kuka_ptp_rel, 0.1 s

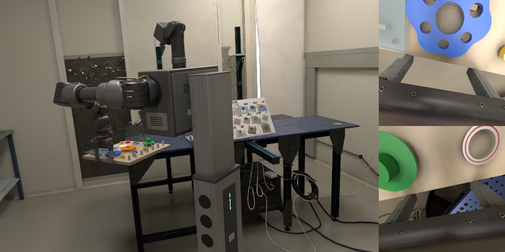R joints 91 29 -111 92 -71 0 58, 544 -244 96, 0 -2 -100, 100 8 -1, 101. L joints 93 14 -113 95 -69 1 -95, 515 125 95, 0 2 -100, -100 -8 0, 102. Torso joints 782. Base. Camera -821 1058 574, 61 -77 -20, -79 -61 -7

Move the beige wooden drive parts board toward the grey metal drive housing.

R: PTP_REL {A1 0.01, A2 0.04, A3 0.01, A4 0.09, A5 -0.01, A6 -0.03, A7 0.05}
R: GRIP(101.3)
L: PTP_REL {A1 0.01, A2 0.01, A3 0.01, A4 0.08, A5 -0.02, A6 -0.03, A7 0.07}
SET_base({forward 3.8, left 0.0, turn_left -0.59})
